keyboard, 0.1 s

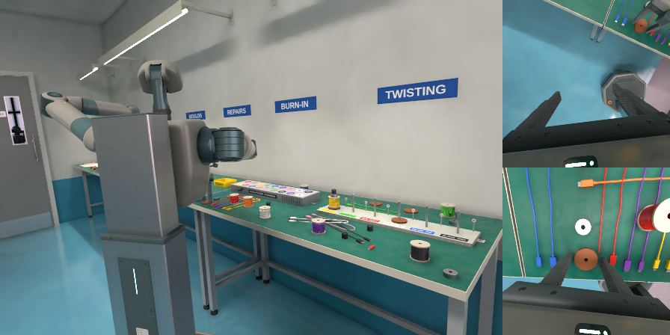R -289 438 1634, 0 100 0, 59 0 -81, 70. L -625 173 1542, 0 100 0, 95 0 -31, 128. Base. Camera 456, -1 16 99, 100 6 0

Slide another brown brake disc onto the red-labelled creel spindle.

-
